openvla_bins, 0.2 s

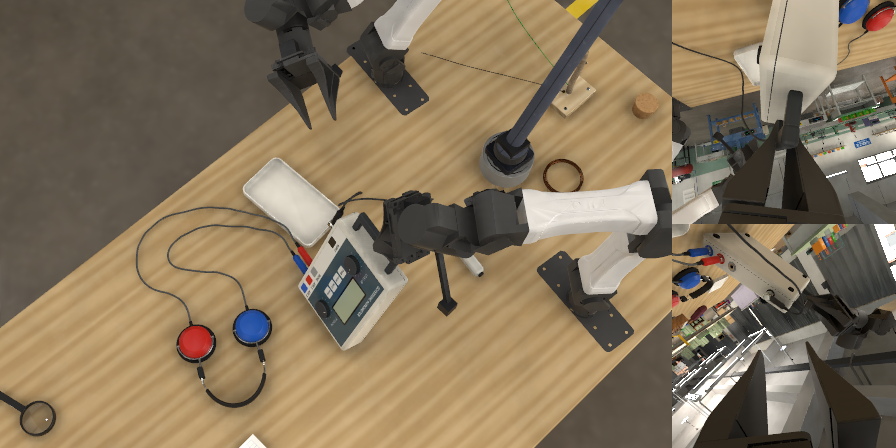R -26 -183 1564, 21 94 -28, 91 -30 -30, 44. L 73 37 1452, -63 -13 76, -76 32 -57, 12. Camera 1590, 0 -39 -92

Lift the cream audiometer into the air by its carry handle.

135 138 118 123 98 122 150 147 105 125 137 140 125 6
